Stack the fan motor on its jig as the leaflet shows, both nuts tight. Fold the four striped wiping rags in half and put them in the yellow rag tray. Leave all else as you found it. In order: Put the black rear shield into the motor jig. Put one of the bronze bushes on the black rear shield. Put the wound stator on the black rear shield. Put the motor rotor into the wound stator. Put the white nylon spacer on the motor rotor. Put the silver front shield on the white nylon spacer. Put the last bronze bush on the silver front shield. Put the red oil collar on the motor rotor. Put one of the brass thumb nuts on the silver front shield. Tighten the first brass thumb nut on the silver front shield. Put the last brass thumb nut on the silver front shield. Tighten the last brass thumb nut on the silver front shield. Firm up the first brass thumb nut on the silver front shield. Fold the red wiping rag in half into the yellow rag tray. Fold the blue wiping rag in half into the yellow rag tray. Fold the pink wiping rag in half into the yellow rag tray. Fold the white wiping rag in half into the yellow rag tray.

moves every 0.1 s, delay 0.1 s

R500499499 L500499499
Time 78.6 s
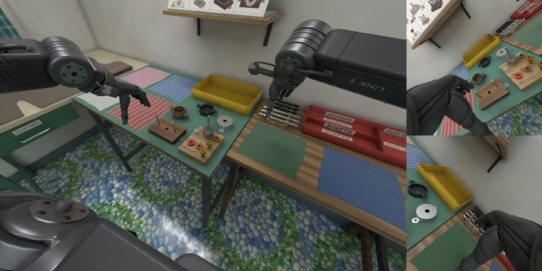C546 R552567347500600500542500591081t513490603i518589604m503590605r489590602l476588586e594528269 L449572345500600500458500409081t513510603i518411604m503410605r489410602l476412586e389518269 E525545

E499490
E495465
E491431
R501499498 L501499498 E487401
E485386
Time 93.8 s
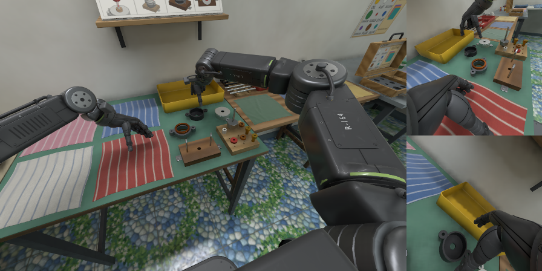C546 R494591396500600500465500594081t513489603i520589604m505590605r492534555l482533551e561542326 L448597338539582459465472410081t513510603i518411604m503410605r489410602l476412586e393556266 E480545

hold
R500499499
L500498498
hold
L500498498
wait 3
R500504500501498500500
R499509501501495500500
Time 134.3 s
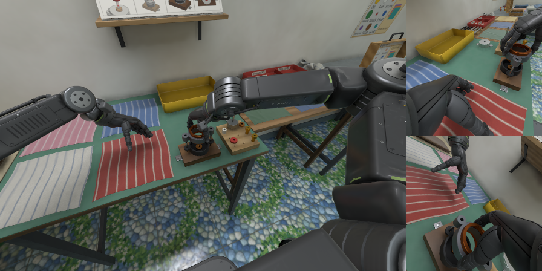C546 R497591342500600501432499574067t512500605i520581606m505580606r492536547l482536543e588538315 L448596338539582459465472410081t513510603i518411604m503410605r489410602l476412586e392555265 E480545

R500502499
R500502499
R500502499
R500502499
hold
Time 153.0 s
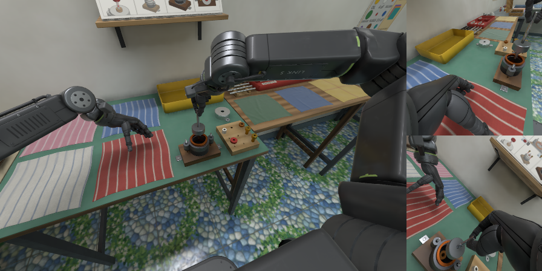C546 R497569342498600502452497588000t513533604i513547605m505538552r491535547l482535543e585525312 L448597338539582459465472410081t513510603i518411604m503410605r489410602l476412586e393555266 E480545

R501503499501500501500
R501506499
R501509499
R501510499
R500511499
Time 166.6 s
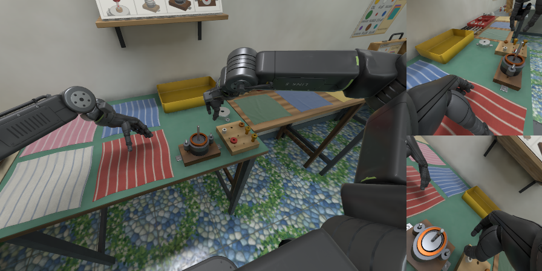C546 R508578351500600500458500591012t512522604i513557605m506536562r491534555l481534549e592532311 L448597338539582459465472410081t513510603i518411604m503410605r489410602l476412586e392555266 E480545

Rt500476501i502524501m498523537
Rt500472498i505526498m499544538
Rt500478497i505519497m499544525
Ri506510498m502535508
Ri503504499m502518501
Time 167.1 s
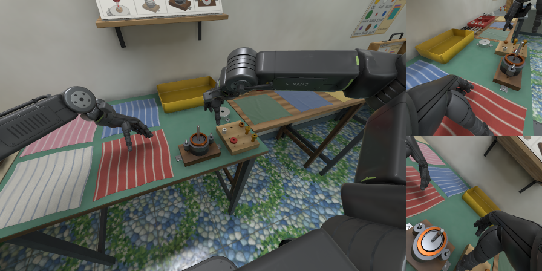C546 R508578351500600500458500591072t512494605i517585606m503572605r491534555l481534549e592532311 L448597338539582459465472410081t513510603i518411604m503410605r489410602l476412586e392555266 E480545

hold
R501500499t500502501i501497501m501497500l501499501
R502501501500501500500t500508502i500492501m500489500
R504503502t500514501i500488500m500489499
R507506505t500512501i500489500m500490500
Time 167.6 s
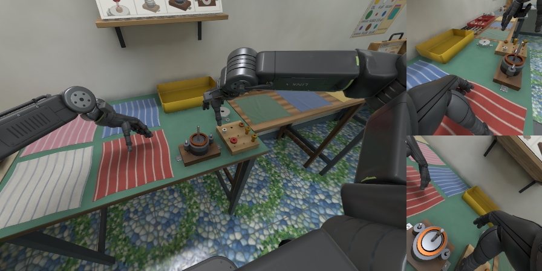C546 R508579351500600500458500591081t512491604i520585606m505585606r491534555l482533550e592532311 L448597338539582459465472410081t513510603i518411604m503410605r489410602l476412586e392555266 E480545

R509508506500502500500i500490500m500489500e504502498
R510510507i500488500m500488500
R511510508t500503498i500488500m500488500
R511510508501502500500t500506499i500490500m500495500
R511510509t500509500i500495500m500495500
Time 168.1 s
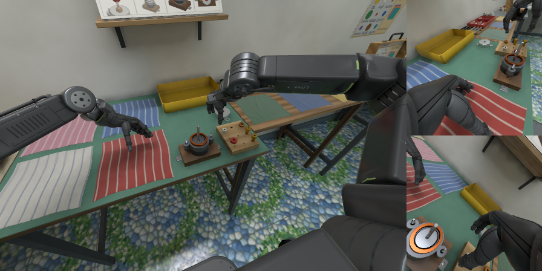C546 R511582354500600500460500591050t512504605i520566605m505567606r491534556l482533550e594533310 L448597338539582459465472410081t513510603i518411604m503410605r489410602l476412586e392555266 E480545

R511510508500502500500t500511500i500497500m500496500
R511510508500502500500t500502500i500497499m500496499
R511510508t501508499i500494499m500493498r500500498l500500499
R510510508500502499500t500503500i501500500m500499500r500499500l500500501
R510510508t501506499i500499500m500498500r500500499l501500500
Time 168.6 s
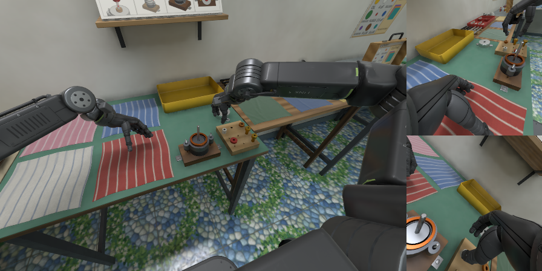C546 R515585357500600500462500592034t512514605i520560605m505561605r491534556l482533550e596536309 L448597338539582459465472410081t513510603i518411604m503410605r489410602l476412586e392555266 E480545

R510511508500502500500t500501500i500503501m500503501r500500501l500500501
R510511508i500502500
R510512507
R508513506501501500500
R506515504
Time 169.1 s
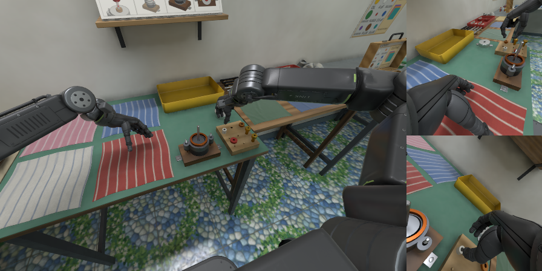C546 R520590361500600500464500593030t513518604i520560605m505561605r492534555l482533550e598538308 L448597338539583459465472410081t513510603i518411604m503410605r489410602l476412586e392555266 E480545

R505516503
R504516503
R503516502
R502516502
R502513501
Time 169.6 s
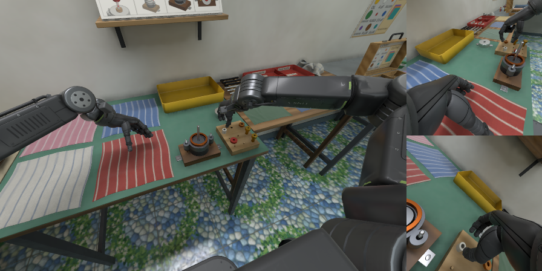C546 R522597363500600500464500593030t513518604i520561605m505561605r492534556l482533550e598541309 L448597338539583459465472410081t513510603i518411604m503410605r489410602l476412586e392555266 E480545

R501511501
hold
hold
hold
hold
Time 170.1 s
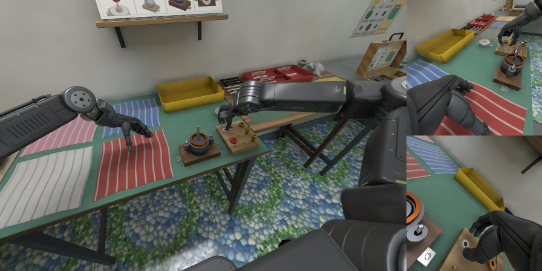C546 R522601364500600500464500593030t513518604i520561605m505561605r492534556l482533550e598543309 L448597338539583459465472410081t513510603i518411604m503410605r489410602l476412586e392555266 E480545

R500502499
R501504499
R501507498
R501510498
R501512498
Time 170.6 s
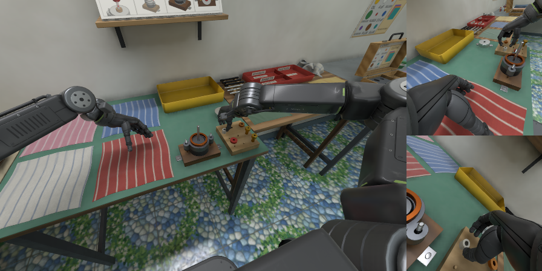C546 R522602364500600500464500593030t513518604i520561605m505561605r492534556l482533550e598543309 L448597338539582459465472410081t513510603i518411604m503410605r489410602l476412586e392555266 E480545

R500513499
R500511499e496499503
R500508499e496499503
R500504499
hold
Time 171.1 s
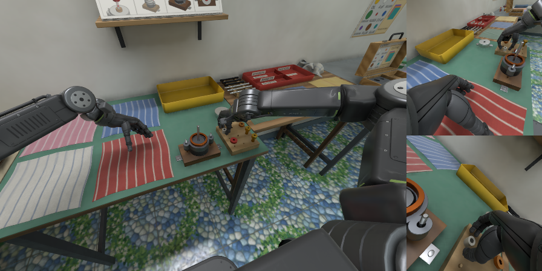C546 R522607364500600500464500593030t513518604i520561605m505561605r492534556l482533550e598544310 L448597338539582459465472410081t513510603i518411604m503410605r489410602l476412586e392555266 E480545

hold
hold
Rt500502500i500498500m500497500
Rt500505500i500496500m500495500
Ri500496500m500495500
Rt500504500i500496500m500495500
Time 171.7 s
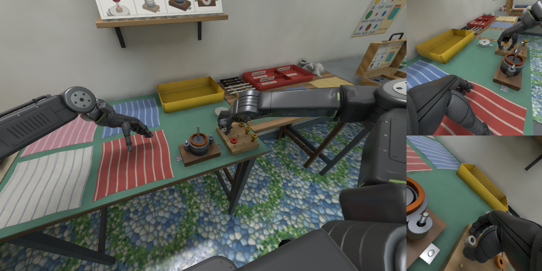C546 R522607364500600500464500593025t513521604i520558605m505558605r492534556l482533550e597544310 L448597338539582459465472410081t513510603i518411604m503410605r489410602l476412586e392555266 E480545

Rt500504500i500496500m500495500
Ri500496500m500495500
Rt500503500i500496500m500495500
Rt500504500i500496500m500495500
Ri500495500m500495500
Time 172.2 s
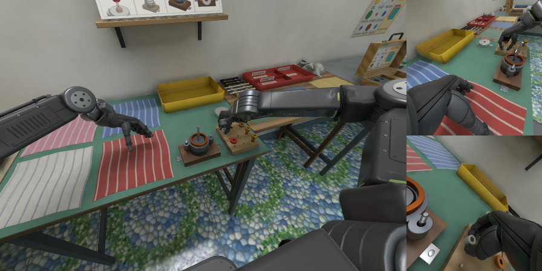C546 R522607364500600500464500593014t513525604i520553605m505551605r492534556l482533550e597544310 L448597338539582459465472410081t513510603i518411604m503410605r489410602l476412586e392555266 E480545

Rt499499500i500495500m500499500
Rt500504499i499499500m500498499l500500499
Rt500510497i499498499m500497498r500500498l500500498
Rt501510497i499499499l501500498
Rt501508498i499497499m500496499r500500497l501500498
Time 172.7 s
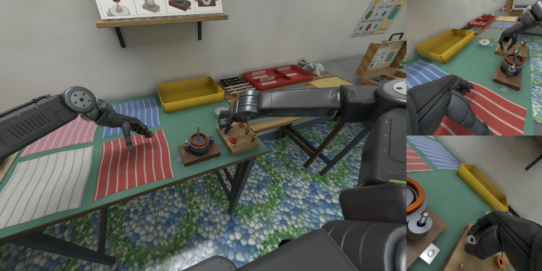C546 R522607364500600500464500593011t513526604i520551606m505549605r492534555l482533549e597544310 L448597338539583459465472410081t513510603i518411604m503410605r489410602l476412586e392555266 E480545

Ri499496499l501500498
Rm499495498r500500498
Rr500500498l500500498
Rt500508498r500500498l500500498
Rr500500498
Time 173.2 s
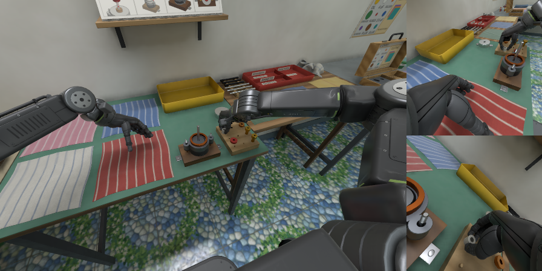C546 R522607364500600500464500593011t513526604i520551606m505548605r492534552l482533546e597544310 L448597338539582459465472410081t513510603i518411604m503410605r489410602l476412586e392555266 E480545

Rr500501498l500501498
R500493498
R499485498
R499474498i500495499r500501499l500501499
R498466498t500509498
R498461498
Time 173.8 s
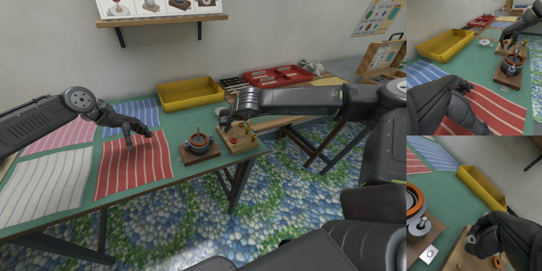C546 R522604363500600500464500593011t513527604i520551606m505548605r492534549l482534544e598543309 L448597338539582459465472410081t513510603i518411604m503410605r489410602l476412586e392555266 E480545

R496459497
R492461493500499500500
R487463488500497500500t500507498i499497498m500497499
R483465484500496500500
R480467481499496500500l500500501
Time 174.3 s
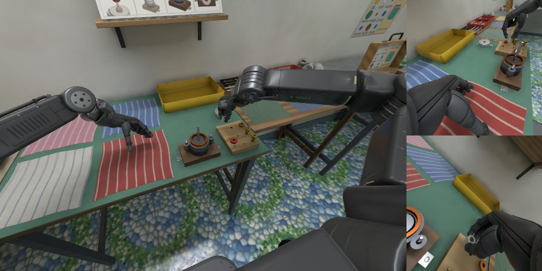C546 R520589362500600501464499593010t513527605i520551606m505548605r492535549l482535544e598539308 L448597338539582459465472410081t513510603i518411604m503410605r489410602l476412586e392555266 E480545

R478469480500495500500i499496499e489481503
R477471479500495500500
R476475478500495500500
R474479476499496500500
R471486474499496501500
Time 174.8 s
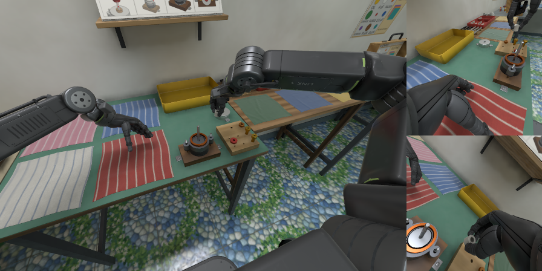C546 R513579356500600500458499591011t513527605i520551605m505549606r492535549l482535544e595532309 L448597338539582459465472410081t513510603i518411604m503410605r489410602l476412586e392555266 E480545

R469492474499496501500
R469499473499496502500
R470504474499496502500t501509497m500496498
R477508480t501510497i499495498r500501499l501500499
R485511487
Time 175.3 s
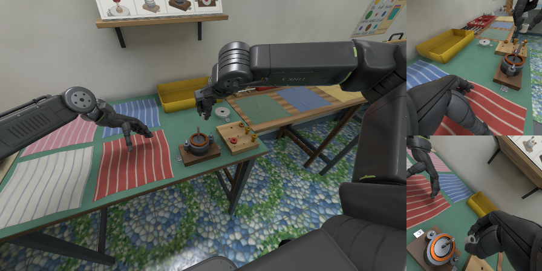C546 R501575345498600499453500588011t513527605i520551605m505549606r492535549l482535545e588528312 L448597338539582459465472410081t513510603i518411604m503410605r489410602l476412586e393555266 E480545

R493509493
Rt500506498i499496499m500497499
R500502498
Rr500500501
Rl500500501
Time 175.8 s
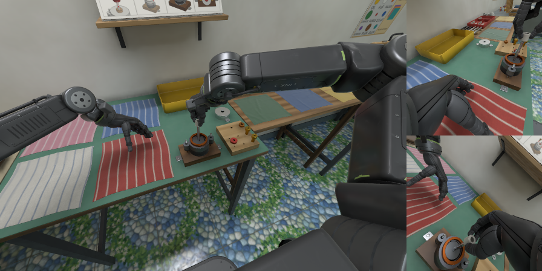C546 R497578342498600499452500588011t513527604i520551605m505549606r492536548l482535544e585528314 L448597338539582459465472410081t513510603i518411604m503410605r489410602l476412586e393555266 E480545

hold
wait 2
R500500499501500500500
R500501499503500500500
R500502499503500499500
R500502499504500499500
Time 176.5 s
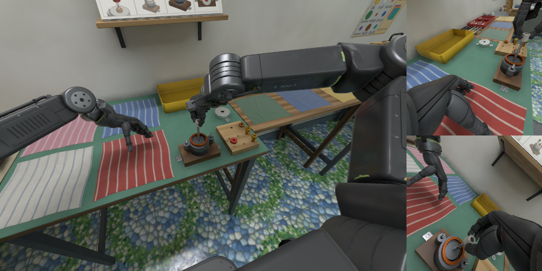C546 R497578342498600500452499588011t513526604i520551605m505549606r492536549l482535544e585529314 L448597338539582459465472410081t513510603i518411604m503410605r489410602l476412586e393555266 E480545

hold
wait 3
R500500498
hold
R500501498
hold
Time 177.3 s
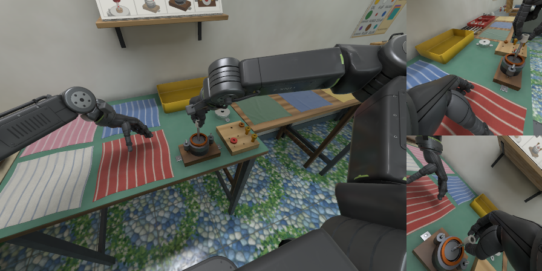C546 R497579342498600503452497588011t513526604i520551605m505549606r492536549l482535544e585529314 L448597338539582459465472410081t513510603i518411604m503410605r489410602l476412586e393555266 E480545

R500502499
R500502499
R500503499e498498500
R500504498
R500504498
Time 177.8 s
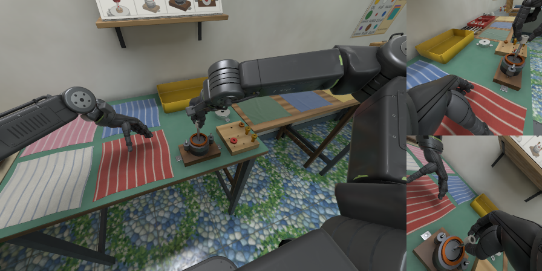C546 R497580342498600503452497588011t513526604i520551605m505549606r492536549l482535544e585529314 L448597338539582459465472410081t513510603i518411604m503410605r489410602l476412586e393555266 E480545

R500504499
R500503499
hold
hold
hold
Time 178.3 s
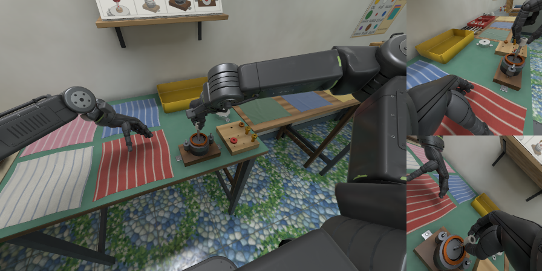C546 R497581342498600503452497588011t513526604i520551605m505549606r492536549l482535544e585529314 L448597338539582459465472410081t513510603i518411604m503410605r489410602l476412586e393555266 E480545

R500502499
R500505499
R500508499
R500511499
R500512499
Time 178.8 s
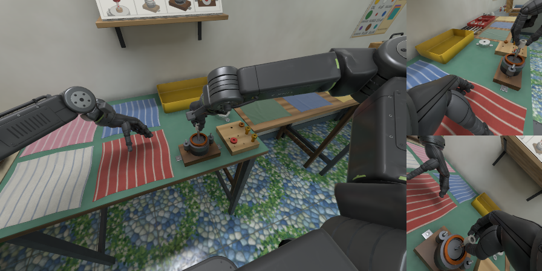C546 R497583342498600503452497588011t513526604i520551605m505549606r492536549l482535544e584529315 L448597338539582459465472410081t513510603i518411604m503410605r489410602l476412586e393555266 E480545

R500513499
R501513499
R501514499
R501514499
R500513499
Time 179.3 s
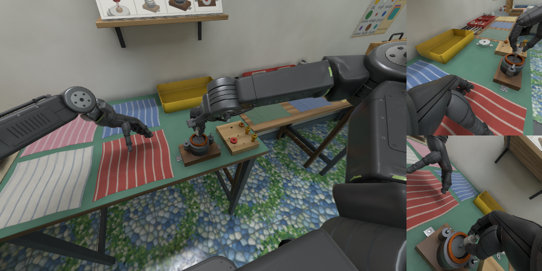C546 R497588342498600503452497588011t513526604i520551605m505549606r492536549l482535544e584532316 L448597338539583459465472410081t513510603i518411604m503410605r489410602l476412586e393555266 E480545

R500513499
R500513499
R500511499
R500509499
hold
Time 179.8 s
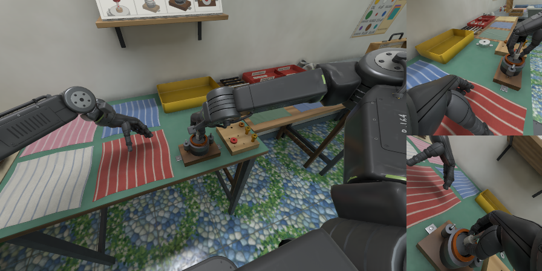C546 R497593342498600503452497588011t513526604i520551605m505549606r492536549l482535544e584534317 L448597338539582459465472410081t513510603i518411604m503410605r489410602l476412586e393555266 E480545

hold
hold
hold
Rt500505499i500497499
Rt500502500i500499500m500499500
Rt500499500i500501500m500501500
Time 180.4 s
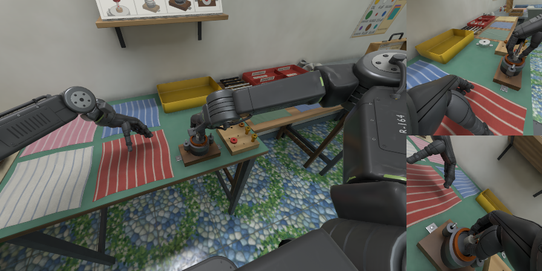C546 R497595342498600503452497588011t513526604i520551605m505549606r492536549l482535544e583535317 L448597338539582459465472410081t513510603i518411604m503410605r489410602l476412586e393555266 E480545

Rt500499500i500502500m500502500
Rt500498500i500502500m500502500
Rt500498500i500503500m500503500
Rt500495500i500506500m500507500r500500501l500500501
Rt500496500i500505500m500508500r500500502
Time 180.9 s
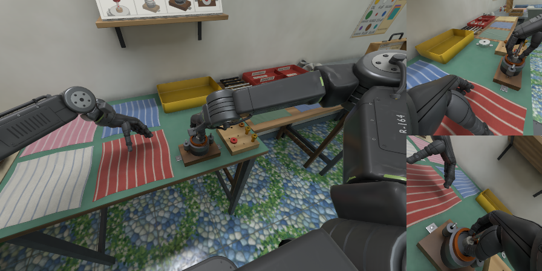C546 R497595342498600503452497588017t512524605i520554605m505552606r492536549l482535544e583535317 L448597338539582459465472410081t513510603i518411604m503410605r489410602l476412586e393555266 E480545

Rr500498505l501498503
hold
Rm500501499l500499503
Rr500500502l500500502
hold
Rl500500501
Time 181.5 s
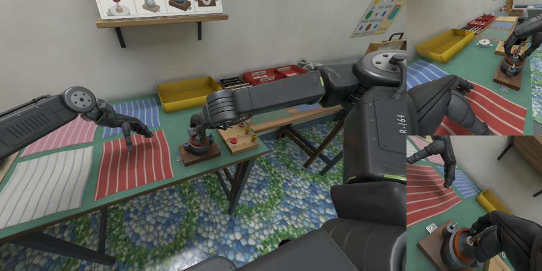C546 R497595342498600503452497588026t512520605i520558605m505559605r492534554l482533548e583535317 L448597338539582459465472410081t513510603i518411604m503410605r489410602l476412586e393555266 E480545

Rr500500501l500500501
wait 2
R500494499
R500488499
R500479499
R500473499
R500469499e501485494
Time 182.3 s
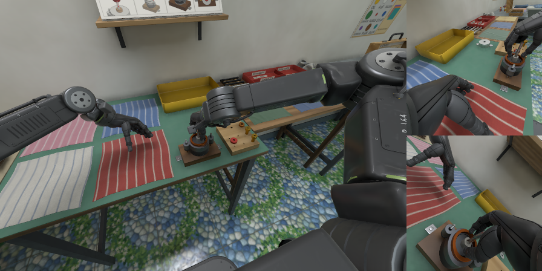C546 R497592342498600503452497588026t512520605i520558605m505559605r492534555l482533550e584534316 L448597338539582459465472410081t513510603i518411604m503410605r489410602l476412586e393555266 E480545

R501468500
R502469502500501500500
R504471506499503500500
R507478513499506499500
R510485520498508499500
